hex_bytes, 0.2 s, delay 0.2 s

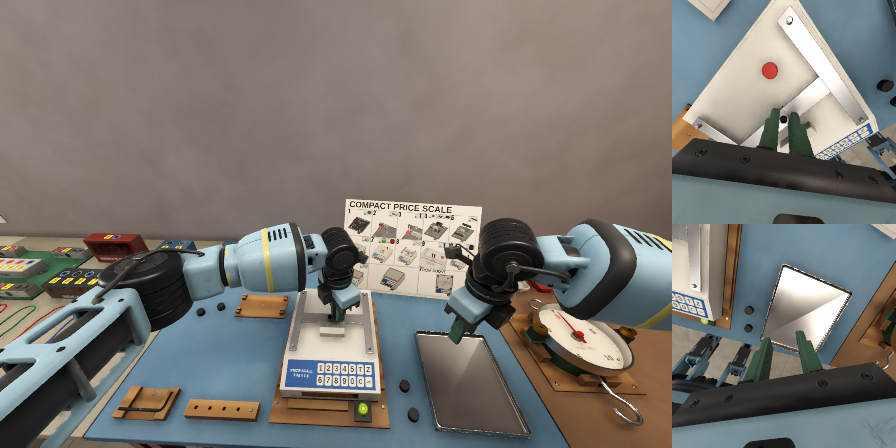R 248 417 256, 0 100 1, 88 0 48, 33. L 4 502 355, 0 100 0, 53 0 -85, 14. Base. Camera 603, 0 55 84, 100 0 0

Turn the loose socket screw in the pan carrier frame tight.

800800800800800800B3B7FC8178008007FBCE3F01800800800
